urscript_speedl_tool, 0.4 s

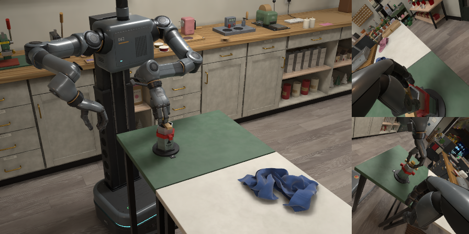R -323 698 1267, 0 100 0, 91 0 42, 14, tips 17 31 123, 25 62 125, 6 62 124, -14 62 121. L -83 760 1436, 0 100 1, -49 -1 87, 36, tips 17 -21 123, 26 -73 124, 6 -75 125, -13 -40 66. Base. Camera 923, 0 46 89, 100 1 0

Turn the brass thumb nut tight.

speedl(in_tool([-0.001, 0.004, -0.002, 0.00, 0.00, 0.00]), a=5) # right
rq_move(218) # right
set_thumb([0.000, 0.000, 0.000]) # right
set_index([0.000, 0.000, 0.000]) # right
set_middle([0.000, 0.000, 0.000]) # right
set_ring([0.000, 0.000, 0.000]) # right
speedl(in_tool([-0.100, -0.058, 0.000, 0.00, 0.00, 0.00]), a=5) # left
rq_move(163) # left
set_thumb([0.000, 0.000, 0.000]) # left
set_index([0.000, -0.005, 0.001]) # left
set_middle([0.000, 0.000, 0.000]) # left
set_ring([0.000, 0.000, 0.000]) # left
set_base([-0.001, 0.000, -0.008])
